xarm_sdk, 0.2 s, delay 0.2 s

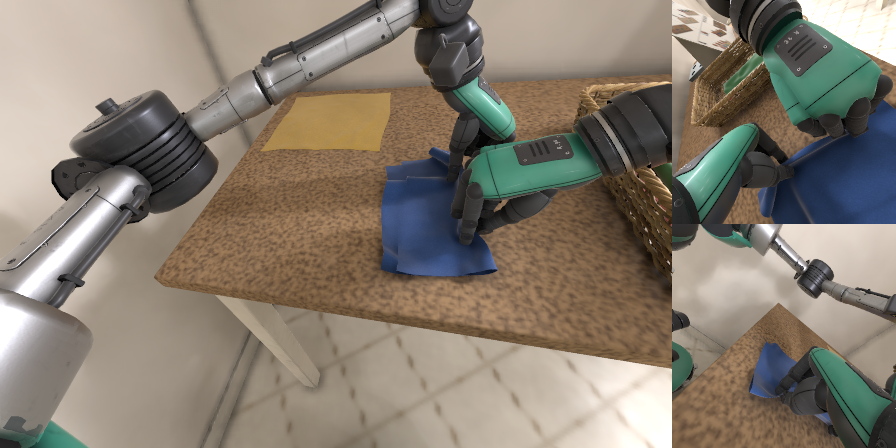R 486 -9 819, -4 22 -98, -14 96 22, 0, tips 6 45 123, 17 48 125, 6 45 63, -10 43 56, -22 42 51. L 604 11 820, -3 21 -98, -14 97 21, 0, tips 15 -41 126, 16 -55 127, 6 -45 63, -10 -43 56, -22 -42 51. Base. Head 22 28. Camera 242 34 1096, 59 33 -74, 35 -93 -14
right.set_servo_cartesian([486.0, -9.0, 819.4, 167.2, -0.4, -171.5])
right.set_gripper_position(0)
right.move_thumb(5.6, 44.5, 122.8)
right.move_index(17.5, 48.4, 124.8)
right.move_middle(6.4, 44.8, 62.8)
right.move_ring(-10.0, 43.2, 55.8)
right.move_little(-21.8, 41.7, 51.0)
left.set_servo_cartesian([603.9, 11.3, 819.8, 167.6, 0.0, -171.5])
left.set_gripper_position(0)
left.move_thumb(14.7, -40.9, 125.8)
left.move_index(16.1, -54.9, 126.5)
left.move_middle(6.5, -44.7, 63.1)
left.move_ring(-9.8, -42.9, 55.6)
left.move_little(-21.6, -41.5, 50.8)
base.move(0.0, 0.0, 0.0)
head.move(22.1, 28.0)

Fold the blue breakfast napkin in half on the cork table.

right.set_servo_cartesian([500.6, -11.9, 817.8, 165.6, -0.5, -171.6])
right.move_thumb(16.6, 54.5, 119.3)
right.move_index(19.3, 36.5, 119.9)
right.move_middle(6.5, 44.5, 63.3)
right.move_ring(-10.2, 43.5, 55.6)
right.move_little(-21.4, 41.7, 50.9)
left.set_servo_cartesian([619.1, 8.0, 818.9, 165.9, 0.3, -171.6])
left.move_thumb(15.8, -58.5, 119.7)
left.move_index(19.1, -36.9, 119.4)
left.move_middle(6.5, -44.7, 63.0)
left.move_ring(-9.9, -43.1, 55.3)
left.move_little(-21.1, -41.1, 51.5)
